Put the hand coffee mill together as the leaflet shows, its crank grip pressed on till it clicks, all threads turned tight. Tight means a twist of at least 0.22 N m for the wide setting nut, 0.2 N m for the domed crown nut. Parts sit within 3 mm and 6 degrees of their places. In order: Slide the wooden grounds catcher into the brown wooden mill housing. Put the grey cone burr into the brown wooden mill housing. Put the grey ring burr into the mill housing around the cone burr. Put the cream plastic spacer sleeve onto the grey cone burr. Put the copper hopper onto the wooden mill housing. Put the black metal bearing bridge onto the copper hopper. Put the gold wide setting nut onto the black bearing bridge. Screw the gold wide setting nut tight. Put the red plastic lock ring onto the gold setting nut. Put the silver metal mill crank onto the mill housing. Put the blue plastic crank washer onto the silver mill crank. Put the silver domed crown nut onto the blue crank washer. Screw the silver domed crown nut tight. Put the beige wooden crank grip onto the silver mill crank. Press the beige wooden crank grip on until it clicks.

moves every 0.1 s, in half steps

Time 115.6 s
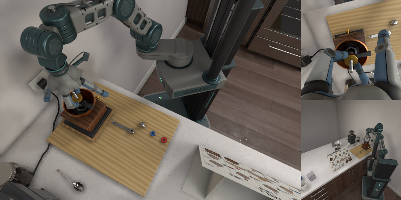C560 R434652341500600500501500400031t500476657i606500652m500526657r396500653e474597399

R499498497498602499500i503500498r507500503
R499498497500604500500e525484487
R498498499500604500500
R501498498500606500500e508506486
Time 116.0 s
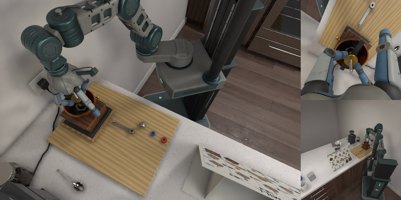C560 R434652340500600500431500428031t500475657i608500651m500526657r402500655e478595398

R500500500500606500500i499500500r501500501
R500500500500606500500
R498500499500606500500t500520490i498500501
R500500500499606502500i495500503
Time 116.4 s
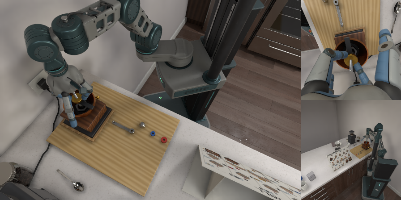C560 R434652340501600500400501498031t500475657i607500651m500526657r403500656e478597394

R500500500501606503500i494500503
R498500499502606501500
R498500499500606500500
R500500500500604500500i496500502
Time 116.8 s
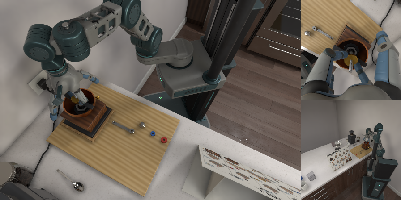C560 R434652340500600500428501569031t500475657i601500654m500526657r403500656e479596388

R500500500502604501500
R498500499502606501500
R500500500500606500500
R499500502500606500500e505500478
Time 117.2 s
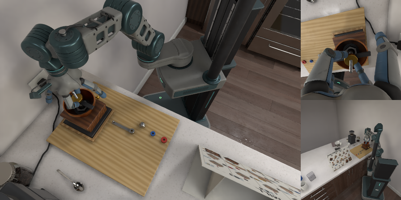C560 R434653340500600499498501600031t500476657i598500656m500526657r403500656e480596382

R500500500500600500500e504498491
R500500500502566501500
R499500502500526500500
hold
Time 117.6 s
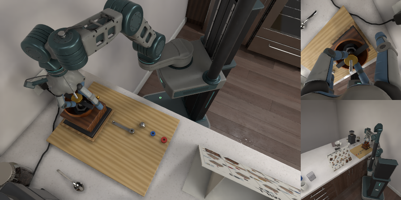C560 R434653340500600500537500593031t500476657i598500656m500526657r403500656e481596380

hold
R500498500500496500500t500516493i499500500m500476488
R500498500500488500500t500506497m500491496
R500500500500470500500t500499500i501500500m500501500
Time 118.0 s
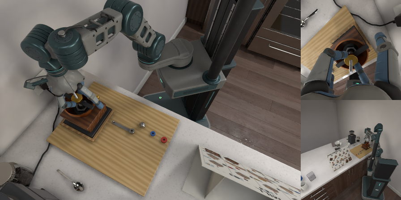C560 R434653340500600500531500595033t500475657i597500656m500527657r403500656e481596381

R500500500500450500500t500497500i501500500m500503500
R499500502500422500500t500495500m500504500
R500498500500400500500t500492500i511500493m500507500r488500493
R499498502500390500500t500494500i518500489m500505500r485500492
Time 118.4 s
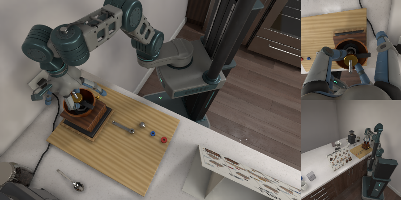C560 R434653340500600501471500596045t500468657i604500653m500532657r398500653e480596384

R500498500500388500500i520500487r485500491
R500498500498388499500i515500489r486500490
R500498500498388499500i509500493r487500490
R499498502498390499500i505500495r490500492
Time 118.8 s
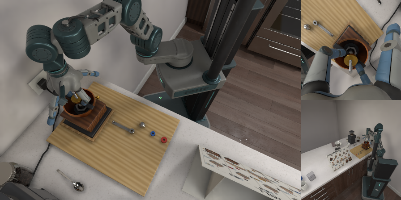C560 R434653340500600501410500543049t500466657i622500640m500534657r380500642e479596391

R500498500498390499500r494500495
R500498500500390500500i502500498
R497496501500390500500
R498496499500388500500
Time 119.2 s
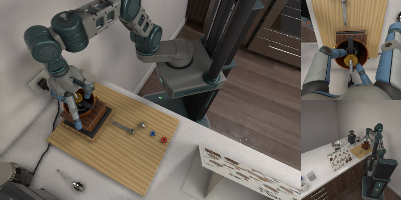C560 R434653340499600501407500463049t500466657i624500638m500534657r377500639e479595395

R497496501498388499500
R500496500499390497500e494496508
R500498500501390498500
R500498496500390500500e500498500
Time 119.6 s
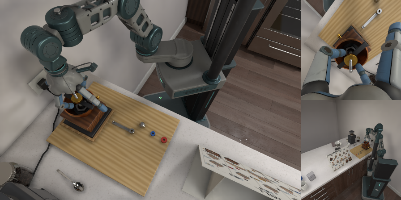C560 R434653340500600500465501406049t500466657i624500638m500534657r377500639e478594398

R499500502500390500500e504494500
R499500502500388500500e504496500
R500500500500388500500
R500500500500390500500e501500503
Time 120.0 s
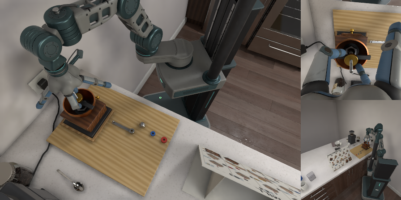C560 R434653340500600500536500407049t500466657i624500638m500534657r377500639e478594398

R500500500499390502500e504498502
R501500498499388502500
R500500500500388500500e497502501
R499498502500388500500e499502502
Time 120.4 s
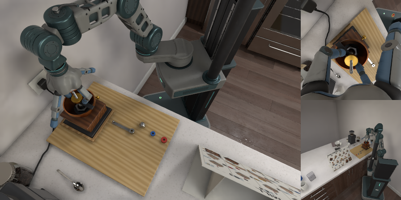C560 R434653341500600500596500472049t500466657i624500638m500534657r377500639e477594398

R503498499500388500500
R500498500500388500500
R497500501500396500500
R499502502500436500500
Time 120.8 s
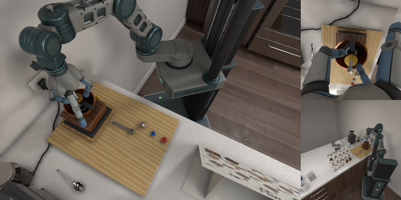C560 R434652340500600500588500547049t500466657i624500638m500534657r377500639e475596398

R502502501500476500500
hold
hold
hold
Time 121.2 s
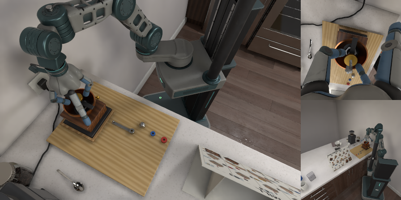C560 R434652340500600500586500551049t500466657i624500638m500534657r377500639e474596398

R500500500500502500500t500511500m500488500
R500500500500506500500
R500500500500514500500t500512500m500488500
R500500500500528500500t500504498i499500500m500493497r501500501
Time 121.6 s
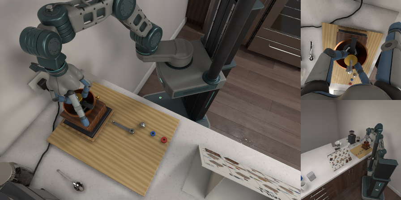C560 R434652340500600500590500545034t500474659i624500638m500527659r377500639e474596399

R500502500500560500500t500511494i497500503m500481490r505500505
R500502500500590500500t500517489i493500506m500471482r507500506
R500500500500604500500t500518490r507500506e508504501
R501498498500606500500t500519491i493500505m500470483r507500505
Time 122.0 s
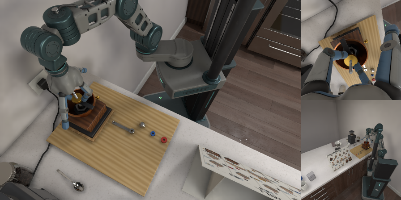C560 R434653341500600500600500491031t500475656i619500643m500525657r382500644e476596399

R500498500500606500500i493500505m500471484r507500505
R500498500500606500500i493500505r507500505
R500498500500606500500i493500505r507500505
R500498500500606500500i493500505r507500505
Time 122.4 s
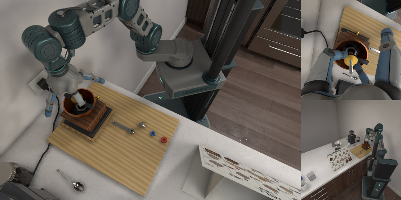C560 R434653341500600500556500417031t500475656i609500649m500525657r392500651e477596397

R498498499499606502500i493500504r505500503
R498498499499606502500i493500504r501500500
R498498499499606502500
R498500499500606500500i495500503r501500501
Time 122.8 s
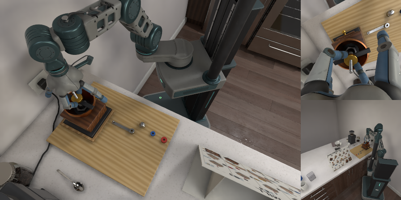C560 R434653340500600500481500402031t500475657i602500654m500525657r394500652e479596394

R498500499500606500500i496500502r505500503
R498498499500606500500r504500502
R498498499500606500500r499500499
R498500499500606500500i499500500r500500499
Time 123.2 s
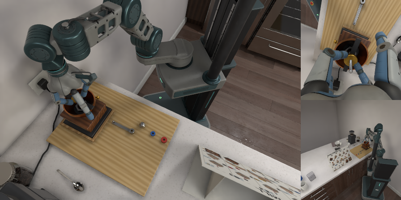C560 R434653340501600500417500444031t500475657i599500655m500525657r397500653e479597389

R499500502502606501500i498500500r502500501
R497498501502606501500
R498498499502606501500r505500502
R499500502499606502500
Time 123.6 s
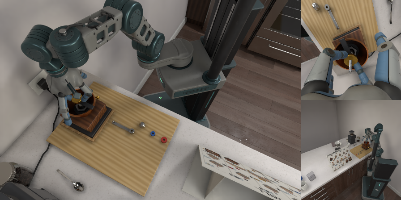C560 R434653340501600500402501519031t500475657i597500656m500525657r401500655e481596383

R499500502499606502500e503500484
R499498502502606501500e504498495
R500500500503606499500e502496501
R500500500500606500500e499500502
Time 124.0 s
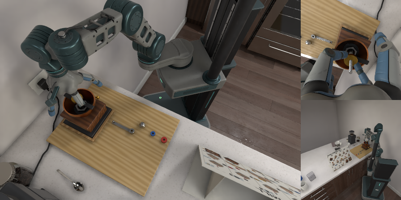C560 R434653340500600500444500583031t500475657i597500656m500525657r403500656e481596381

R499498502500606500500e500502504
R500498500500608500500e501500503
R500498500500608500500e499500502
R500498500499600502500e499502502
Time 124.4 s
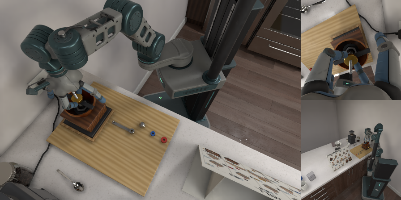C560 R434653340500600500519500598031t500475657i597500656m500525657r403500656e481597381

R500498500500562500500
R500498500500522500500
hold
hold
R500500500500500500500
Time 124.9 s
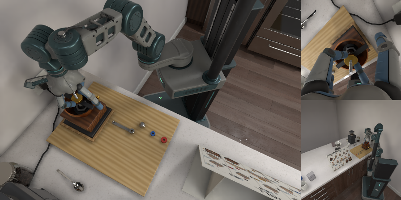C560 R434653340500600500537500593031t500475657i597500656m500526657r403500656e481597381

hold
R502498501500498500500t500510496m500484493
R500498500500494500500t500501500m500501500
R500500500500480500500t500498500m500502500
R502500501500462500500t500496500m500504500
